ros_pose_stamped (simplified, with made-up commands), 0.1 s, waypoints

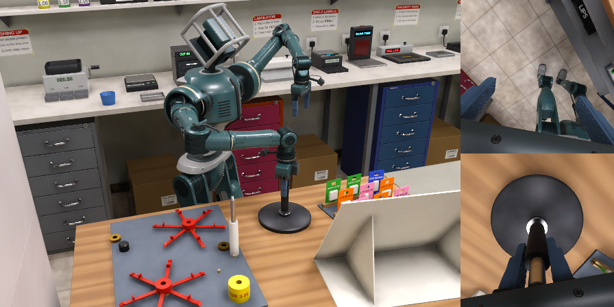R 490 -236 118, 0 0 -100, -18 98 0, 27. L 327 257 245, 0 0 -100, 0 -100 0, 110. Base. Camera 1074 -1483 907, -49 76 -42, 85 53 -3
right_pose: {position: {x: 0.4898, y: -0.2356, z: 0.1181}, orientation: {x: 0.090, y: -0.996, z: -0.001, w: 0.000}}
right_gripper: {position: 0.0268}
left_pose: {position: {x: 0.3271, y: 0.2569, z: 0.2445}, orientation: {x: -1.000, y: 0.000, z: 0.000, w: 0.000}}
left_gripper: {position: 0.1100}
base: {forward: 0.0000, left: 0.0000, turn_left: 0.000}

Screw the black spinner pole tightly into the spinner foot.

right_pose: {position: {x: 0.4898, y: -0.2354, z: 0.1144}, orientation: {x: -0.158, y: -0.987, z: 0.001, w: 0.004}}
right_gripper: {position: 0.0000}
left_pose: {position: {x: 0.3279, y: 0.2568, z: 0.2443}, orientation: {x: -1.000, y: 0.000, z: 0.000, w: 0.000}}
base: {forward: 0.0001, left: 0.0000, turn_left: 0.000}
